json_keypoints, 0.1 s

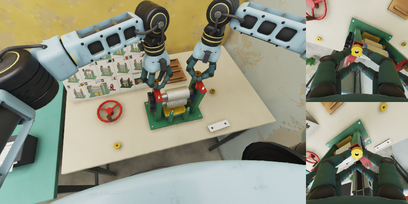R 425 -265 228, -14 9 -99, -52 -85 0, 21, tips 19 -19 130, 19 19 131, -19 5 127, -19 -6 127. L 424 -110 228, -17 -6 -98, 36 -93 0, 20, tips 19 18 130, 19 -19 131, -19 -6 126, -19 6 126. Base. Camera 119 -19 650, 48 -11 -87, -23 -97 0
{"right": {"points": [442.7, -275.3, 346.4, 436.2, -246.8, 228.2, 414.6, -282.2, 228.1], "thumb": [19.0, -18.7, 130.2], "index": [18.6, 18.9, 130.7], "middle": [-18.6, 5.5, 126.6], "ring": [-18.6, -6.3, 126.6]}, "left": {"points": [443.7, -102.5, 346.5, 430.7, -128.4, 228.3, 416.5, -91.0, 228.5], "thumb": [18.9, 17.6, 130.2], "index": [18.6, -18.6, 130.6], "middle": [-18.6, -6.0, 126.3], "ring": [-18.6, 5.6, 126.3]}, "base": [0.0, 0.0, 0.000]}

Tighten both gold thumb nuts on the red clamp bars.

{"right": {"points": [441.1, -277.1, 345.6, 446.4, -252.7, 227.4, 421.0, -261.5, 227.5], "thumb": [19.0, -5.8, 125.8], "index": [18.6, -4.0, 120.8], "middle": [-18.6, -2.7, 122.8], "ring": [-18.6, 1.7, 122.7]}, "left": {"points": [444.1, -105.3, 346.9, 420.0, -110.1, 228.8, 427.7, -86.2, 228.9], "thumb": [18.8, 3.0, 124.5], "index": [18.6, 4.4, 120.7], "middle": [-18.6, 2.1, 122.0], "ring": [-18.6, -2.5, 121.9]}, "base": [0.1, 0.0, 0.000]}
